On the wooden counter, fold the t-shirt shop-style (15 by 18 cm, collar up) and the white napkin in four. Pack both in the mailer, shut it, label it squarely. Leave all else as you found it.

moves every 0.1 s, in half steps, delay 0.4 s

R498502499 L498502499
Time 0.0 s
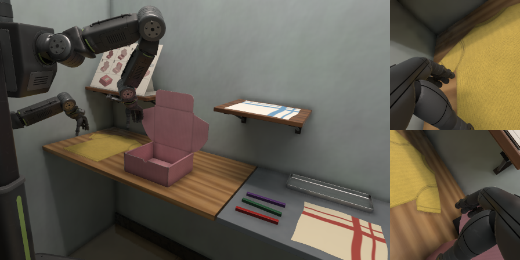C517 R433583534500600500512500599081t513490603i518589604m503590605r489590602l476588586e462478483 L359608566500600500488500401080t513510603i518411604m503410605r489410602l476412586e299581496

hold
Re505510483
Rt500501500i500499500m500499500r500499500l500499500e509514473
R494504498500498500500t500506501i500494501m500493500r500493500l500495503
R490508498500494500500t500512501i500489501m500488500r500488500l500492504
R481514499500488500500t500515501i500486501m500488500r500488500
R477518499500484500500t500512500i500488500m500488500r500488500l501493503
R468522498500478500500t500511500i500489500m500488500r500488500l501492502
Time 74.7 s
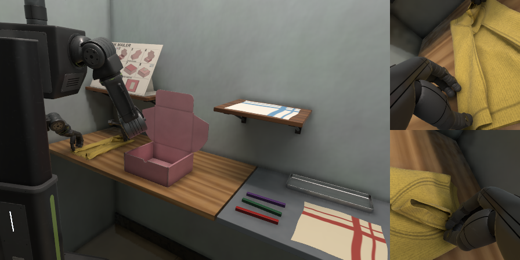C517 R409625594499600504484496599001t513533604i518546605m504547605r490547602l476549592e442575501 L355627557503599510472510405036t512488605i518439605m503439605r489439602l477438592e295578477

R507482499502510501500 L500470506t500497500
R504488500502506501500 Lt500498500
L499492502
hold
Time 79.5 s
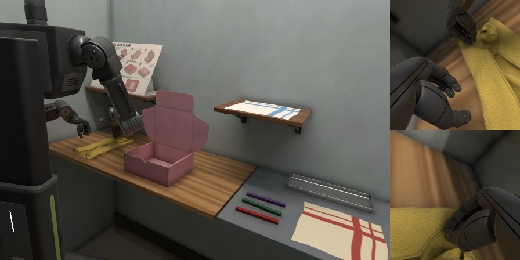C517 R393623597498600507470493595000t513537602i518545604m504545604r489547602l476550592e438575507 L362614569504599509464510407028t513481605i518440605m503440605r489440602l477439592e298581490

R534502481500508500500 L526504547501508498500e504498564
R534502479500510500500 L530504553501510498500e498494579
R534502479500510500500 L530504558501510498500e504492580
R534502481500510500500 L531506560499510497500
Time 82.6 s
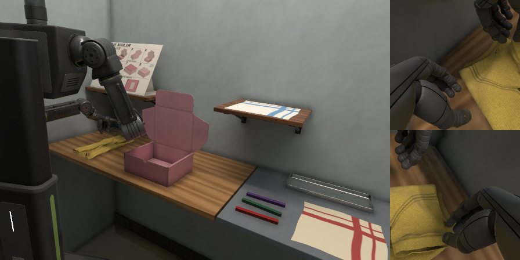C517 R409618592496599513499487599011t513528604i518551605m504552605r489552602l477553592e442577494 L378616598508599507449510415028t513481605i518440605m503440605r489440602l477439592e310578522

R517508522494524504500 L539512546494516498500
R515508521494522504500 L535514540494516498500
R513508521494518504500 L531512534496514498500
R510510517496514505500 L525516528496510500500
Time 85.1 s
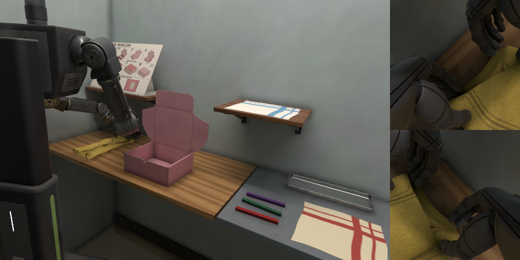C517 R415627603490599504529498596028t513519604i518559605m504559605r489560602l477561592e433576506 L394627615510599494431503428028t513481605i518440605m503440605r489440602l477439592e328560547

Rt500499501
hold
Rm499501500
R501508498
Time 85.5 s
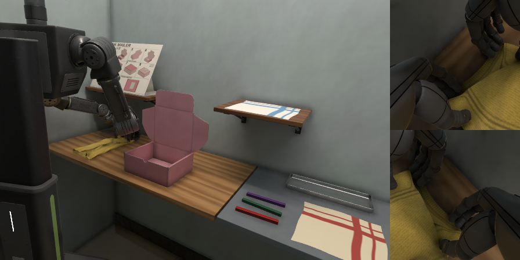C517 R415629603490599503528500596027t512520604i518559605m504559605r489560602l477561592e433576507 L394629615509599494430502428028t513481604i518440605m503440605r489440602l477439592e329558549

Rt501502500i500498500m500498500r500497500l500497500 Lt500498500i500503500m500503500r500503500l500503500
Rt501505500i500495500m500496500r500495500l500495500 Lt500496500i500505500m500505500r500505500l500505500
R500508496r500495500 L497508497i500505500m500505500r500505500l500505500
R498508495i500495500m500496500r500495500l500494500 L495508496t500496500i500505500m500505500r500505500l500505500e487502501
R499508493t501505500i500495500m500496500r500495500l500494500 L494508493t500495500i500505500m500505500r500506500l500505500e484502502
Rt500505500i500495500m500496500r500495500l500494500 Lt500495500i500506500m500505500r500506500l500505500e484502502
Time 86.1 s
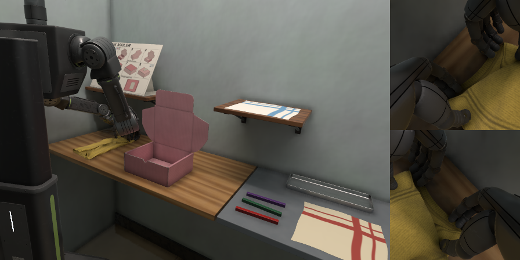C517 R415629603490599503528500596025t512520604i518558605m503559605r489558602l476560592e433576507 L394629615508599494430501428026t513480604i518442605m503442605r489442602l477440592e330558549

R499508493t501505500i500495500m500496500r500495500l501493499 L494508493t500495500i500506500m500505500r500506500l500505500
R499508493t501506500i500495500m500495500r500495500l501493499 Lt500495500i500506500m500506500r500506500l500505500
R499508493t501507500i500495500m500495500r500495500l500494500 L494508493t500494500i500506500m500506500r500506500l500505500
R499508493t500507500i500494500m500495500r500494500l500495500 Lt500494499i500507499m500507499r500506499l500505500
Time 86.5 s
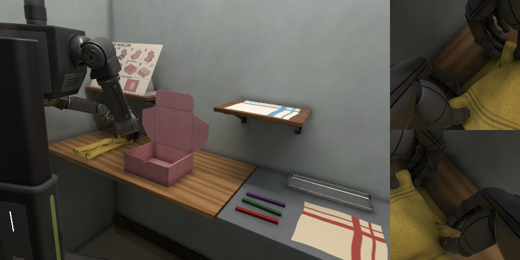C517 R414629602490599503528500596016t512524605i518552605m503554605r489552602l476552592e433576507 L394629614508599494430501428017t513477605i518448606m503448605r489448602l477447592e328558550

R499510493t500508499i500494499m500495500r500494500l500495500 L494508493t499493499i500507498m500507499r500506499l500505500
Rt500502499i500493499m500494500r500494500 Lt499493499i500506498m500507499r500506500l501505500
Ri500494498m500494499r500495499 Lt500499500m500507499l501505500
Rm500493499 Lt501482494i499509497m501506497
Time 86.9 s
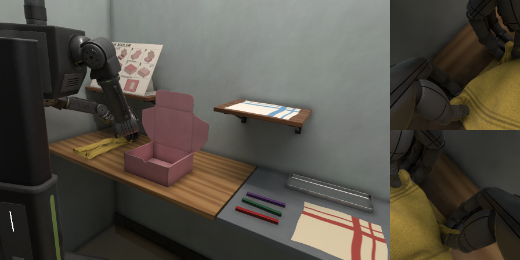C517 R414628601490599503528500596007t512528605i518546606m503549605r489546603l477544592e433576506 L393629614508599494430502428007t513474605i518455606m503453606r489455603l476453592e327558550

Rm501493499 Lt504466483i497517492m502510494
Rt501510497m501497498 Lt506457471i496523486m502513491
Rt503527489i498488495m501494496 L499508497t506457472i496524486m500514492
Rt506540477i497480489m501490493
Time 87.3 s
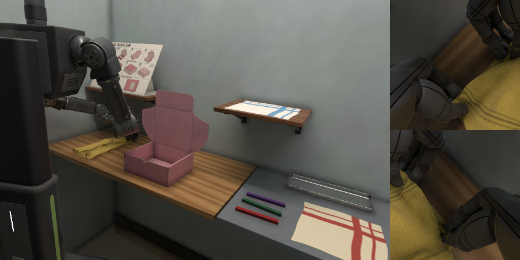C517 R414628601490599503528500596002t513528605i519542605m503544606r489540602l477540592e433577505 L393628613509599494430502428001t513472605i518459605m503458607r489462603l477459592e325559550

Rt507542472i498476486m501488492 Li496525485
Rm501488493 Lt507458472
Ri498474485
Rt506537474m501488493
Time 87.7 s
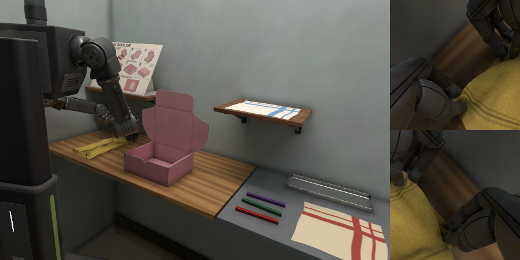C517 R414629601490599503528500596000t513531604i516543606m503542605r489539602l477540592e433577505 L393629613509599494430502428000t513469604i518458605m504459606r489462603l477460592e325559550

hold
hold
hold
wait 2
Le510510487
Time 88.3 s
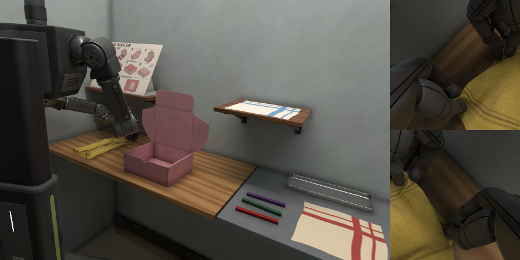C517 R414629601490599503528500596000t514537603i518545606m503542605r489539602l477540592e433577505 L393629613509599494430502428000t513469605i518458606m504459606r489462603l477460592e325559549

Le517516479
Le525520471
Le527520470
Le527518470
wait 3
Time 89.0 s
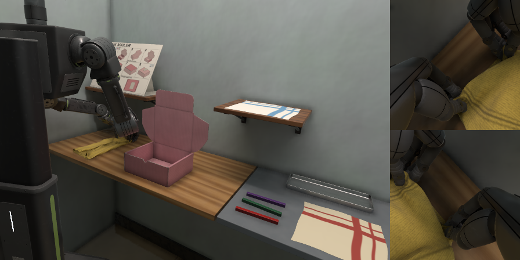C517 R414629601490599503528500596000t514537603i518545606m503542605r489539602l477540592e433577505 L393629613509599494430502428000t513469605i518458606m504459606r489462603l477460592e327561547

hold
hold
R499502497504500500500 L496504498503498497500
R498496495510502497500 L495498496507498494500
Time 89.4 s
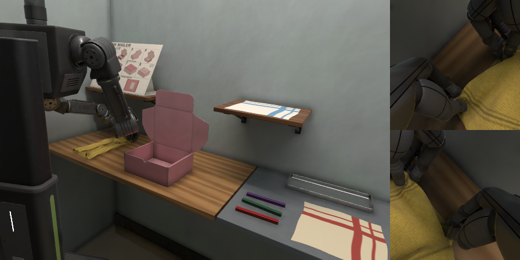C517 R414629601490599503528500596000t514537603i518545606m503542605r489539602l477540592e433577505 L393629613509599494430502428000t513469605i518458606m504459606r489462603l477460592e330563544

R497490492515502495500 L492492493510496491500e465524479
R495480487520504493500m501487493 L491482490513496488500m501514491e454528475
R493472484523504492500 L490474483515496485500i496526484
R490466481525506493500 L489466480518496483500
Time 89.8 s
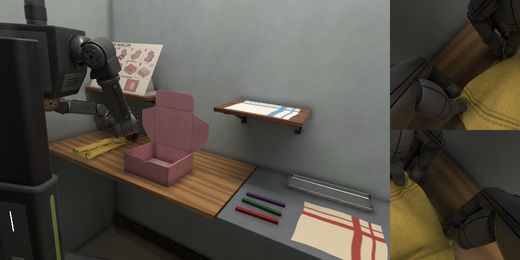C517 R414629601490599504528499596000t514537603i518545606m503542605r489539602l477540592e433577505 L393629613509599495430503428000t513469605i518458606m504459606r489462603l477460592e330563544

R490464481525506493500t505535475 L488464478518496483500
R489462478525504493500i496471484 L488462478518496483500
R486460475522504494500 L485458474516496483500
R484454470522504494500 L482456471515496485500
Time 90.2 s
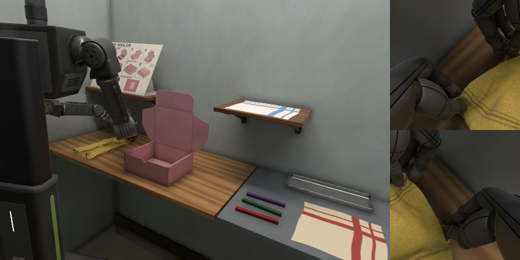C517 R413626599493599514529489595000t514538603i518546607m504541605r489539602l477540592e433578500 L392626612516599502432512427000t513468604i518458606m504459606r489462603l477460592e324567540

R478450463521504496500e500506452 L478450463513496484500
R475446455519504495500e511502453 L474448457512496486500e438520455
R473448450519504497500e511500453 L473448450512496486500e436516455
R472452447516504498500e501502451 L470452447509496489500e440514452
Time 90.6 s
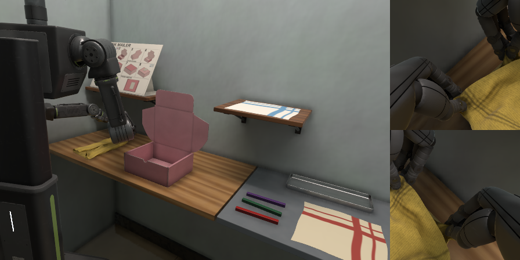C517 R412619597497596526531476592000t514539602i519546607m504542605r489539602l477540592e431580493 L391619609524596511436524427000t513468604i518457606m504459606r489462603l477460592e317573533

R469458444513504499500e491502447 L467458443506498490500
R467464439509504499500e483504446 L464464440506498492500
R463468433508504501500e480502442 L462468435505498493500
R460472429506504500500 L462472430505496493500
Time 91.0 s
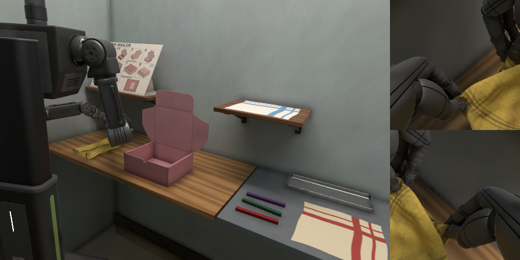C517 R408611591500593536532466588000t514539602i519546607m504542606r489539602l477540592e431581486 L387611603531593518440534428000t513468604i518457606m504459606r489462603l477460592e309576526

R461474432506504500500 L461474432
R464478435504502500500e490496451 L464478435502498494500
R470484447504502500500e498494462 L470484447
R477490460e501496472 L477490460
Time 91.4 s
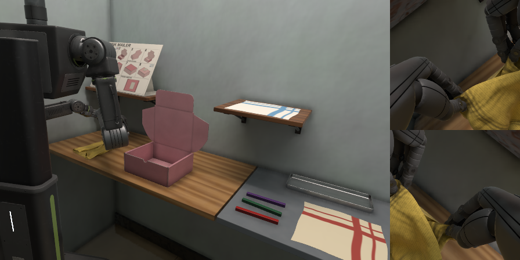C517 R403605582501591541534461586000t514539602i519546607m504542606r489539602l477540592e430581477 L382605594535591521442539428000t513468604i518457606m504459606r489462603l477460592e301578517

R486496475 L486496475501500498500
hold
R498500495
hold
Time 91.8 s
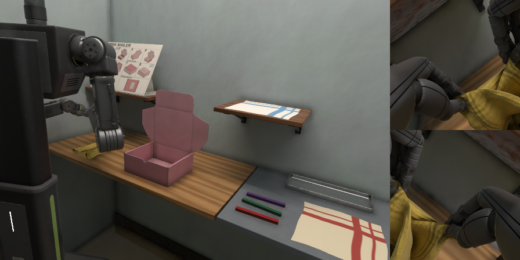C517 R398601572502590544535459584000t514539602i519546607m504542606r489539602l477540592e427581469 L376601585537590523444541428000t513468604i518457606m504459606r489462603l477460592e295579507

hold
hold
hold
hold
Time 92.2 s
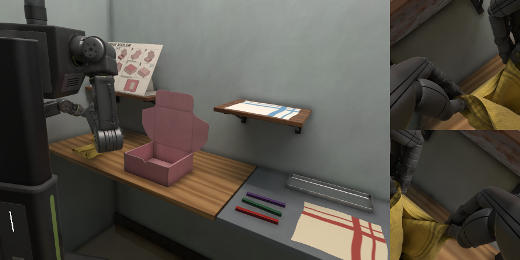C517 R396601570502590544535458584000t514539602i519546607m504542606r489539602l477540592e427580467 L375601583537590524444542428000t513468604i518457606m504459606r489462603l477460592e292579504

hold
hold
hold
hold
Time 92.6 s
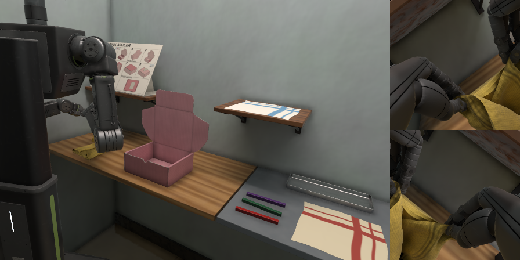C517 R396601570502590544535458584000t514539602i519546607m504542606r489539602l477540592e427580467 L375601583537590523444542428000t513468604i518457606m504459606r489462603l477460592e292579504

hold
hold
hold
hold
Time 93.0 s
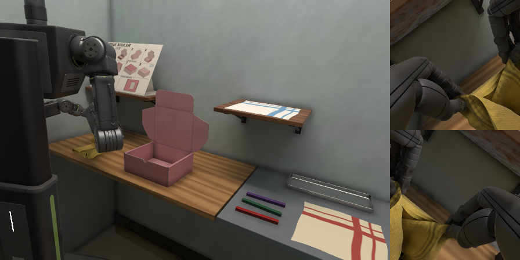C517 R396601570502590544535458584000t514539602i519546607m504542606r489539602l477540592e427580467 L375601583537590523444542428000t513468604i518457606m504459606r489462603l477460592e292579504

hold
hold
hold
hold
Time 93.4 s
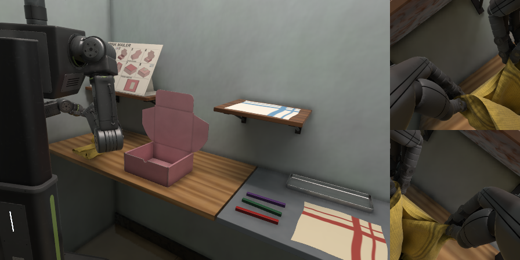C517 R396601570502590544535458584000t514539602i519546607m504542606r489539602l477540592e427580467 L375601583537590523444542428000t513468604i518457606m504459606r489462603l477460592e292579504

hold
hold
hold
hold
hold
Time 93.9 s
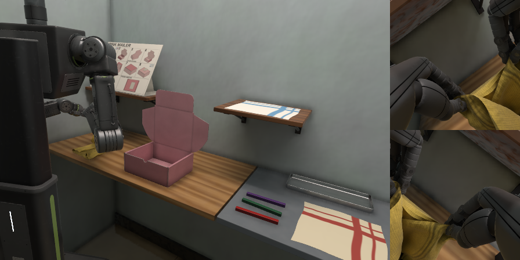C517 R396601570502590544535458584000t514539602i519546607m504542606r489539602l477540592e427580467 L375601583537590523444542428000t513468604i518457606m504459606r489462603l477460592e292579504

hold
hold
Le516504487
Le538512470
Le560516453
Le574516446
Le566512454
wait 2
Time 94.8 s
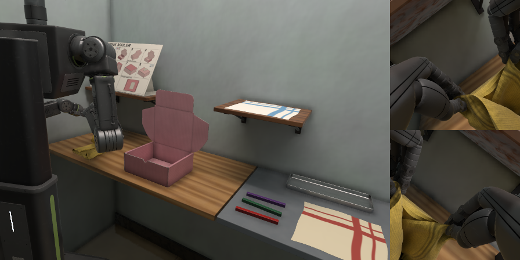C517 R396601570502590544535458584000t514539602i519546607m504542606r489539602l477540592e427580467 L375601583538590523444542428000t513468604i518457606m504459606r489462603l477460592e294580503

hold
hold
hold
hold
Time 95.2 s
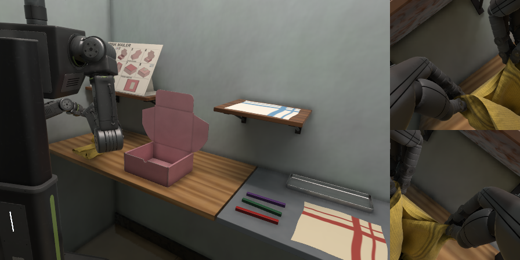C517 R396601570502590544535458584000t514539602i519546607m504542606r489539602l477540592e427580467 L375601583538590523444542428000t513468604i518457606m504459606r489462603l477460592e304582496

R493506486 L492506488e483498495
R485512474499500502500 L485510474499500502500e466494488
R476518458497500501500 L476516458497500503500e454492475
R469522444 L469522444
R464526435495500502500 L465526438497500503500
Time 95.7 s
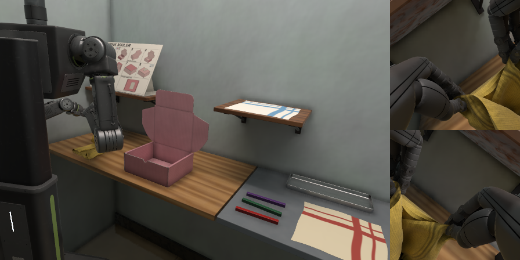C517 R396601570502590544535458584000t514539602i519546607m504542606r489539602l477540592e427581467 L375601583537590523444542428000t513468604i518457606m504459606r489462603l477460592e305582495

R463530433495498502500 L463530433497500503500
R464532435495498502500 L464532435496500505500
R467534439493498501500e493488460 L465534438494502504500
R471536445e504490474 L470536447
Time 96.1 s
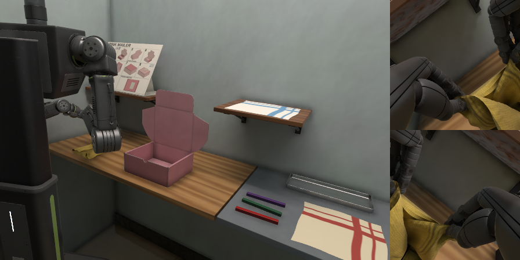C517 R393602565502590543536459584000t514539602i519546607m504542606r489539602l477540592e426580463 L372602578536590523444541428000t513468604i518457606m504459606r489462603l477460592e299581492

R473538450493500501500e509492482 L472538452494502504500
R476542453493500501500e515494491 L476540458
R477544456492500503500e510496491 L476544458494500504500
R478546459 L477546460496500505500
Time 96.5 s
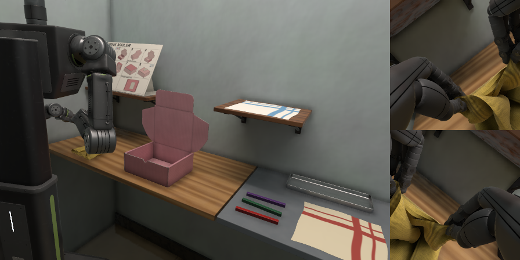C517 R388607555500591541535462585000t514539602i519546607m504542606r489539602l477540592e423578455 L366607568535591521443538427000t513468604i518457606m504459606r489462603l477460592e293579483

R479546461493498501500 L478548463494500504500
R481544466495498502500 L481544466496502505500
R484540470495498502500 L484540472496502505500
R488532476 L488532478
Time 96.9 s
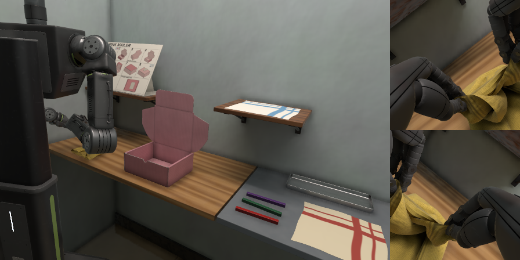C517 R384613548499593538536465587000t514540602i519546607m504542606r489539602l477540592e425577453 L362613561533593518442535427000t513468604i518458606m504459606r489462603l477460592e288576478

R490524481497500501500 L492524484497500503500
R494516489497500501500 L495516491
hold
hold
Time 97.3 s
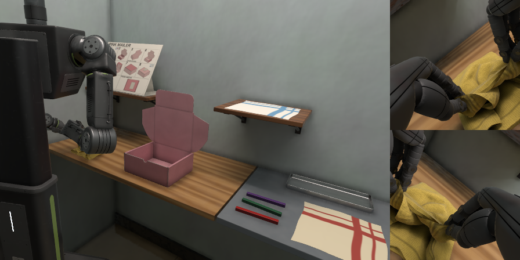C517 R381619542498594535535468588000t514540602i519546607m504542606r489539602l477540592e424576451 L359619555531594516441532426000t513468604i518458606m504459606r489462603l477460592e285574475

hold
hold
hold
hold
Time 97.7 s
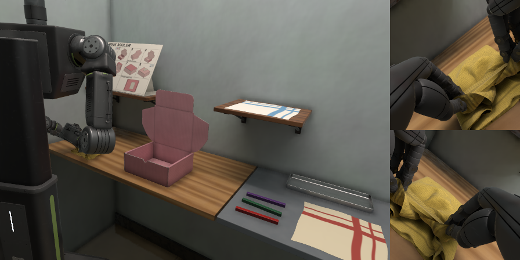C517 R379622540498594534535469588000t514540602i519546607m504542606r489539602l477540592e424576450 L358622553530594514441530426000t513468604i518458606m504459606r489462603l477460592e285574474

R502502501
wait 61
R501502498
L499500497
R500500496 L498500495
R497498492 L497498492
R496496490 L496496490
R495494487 L492494488
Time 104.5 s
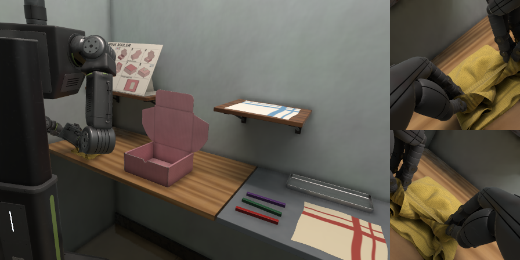C517 R379622540497594534535469588000t514540602i519546607m504542606r489539602l477540592e424576450 L358622553530594514441530426000t513468604i518458606m504459606r489462603l477460592e285574474

R493494486 L491494485
R493494486 L491494485
R493494486 L493494486
R495494487 L492494488
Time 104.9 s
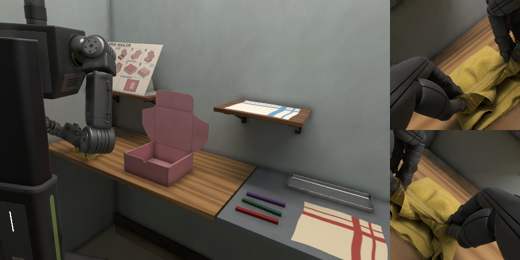C517 R379622539498594534535469588000t514540602i519546607m504542606r489539602l477540592e424575449 L357622552530594514441530426000t513468604i518458606m504459606r489462603l477460592e284573473

R496494490 L494494489
R496496490 L495496491
hold
hold
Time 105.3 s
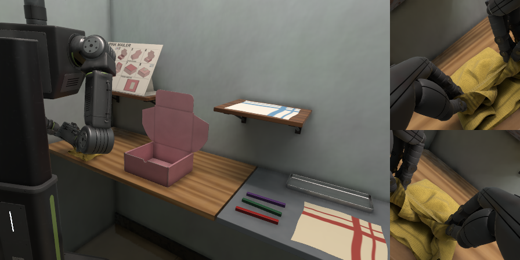C517 R378620537497594533535470588000t514540602i519546607m504542606r489539602l477540592e423575448 L356620550530594514441530426000t513468604i518458606m504459606r489462603l477460592e283572471

L499502497
hold
hold
hold
